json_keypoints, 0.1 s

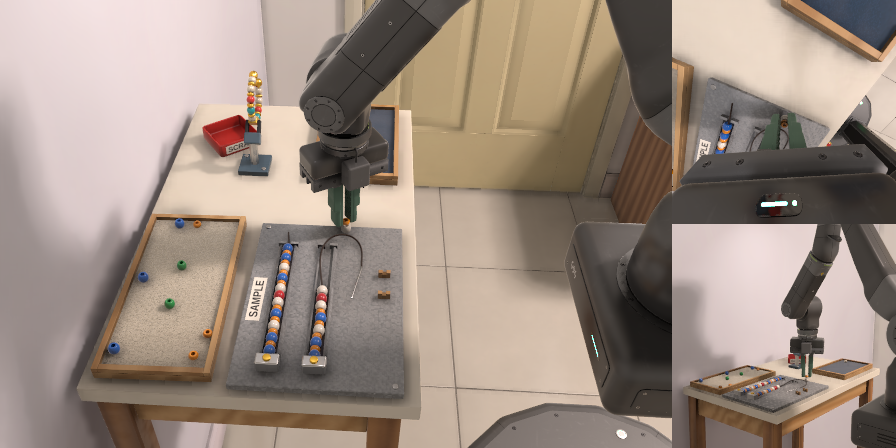R 485 -143 29, 0 0 -100, -87 -50 0, 11. Base. Camera 443 575 637, 6 -75 -66, -100 -7 0
{"arm": {"points": [485.1, -142.8, 148.6, 498.6, -135.3, 28.6, 471.8, -150.7, 28.6]}, "base": [0.0, 0.0, 0.000]}

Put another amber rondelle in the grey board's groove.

{"arm": {"points": [484.6, -142.3, 145.8, 496.8, -135.6, 25.8, 472.5, -149.4, 25.9]}}
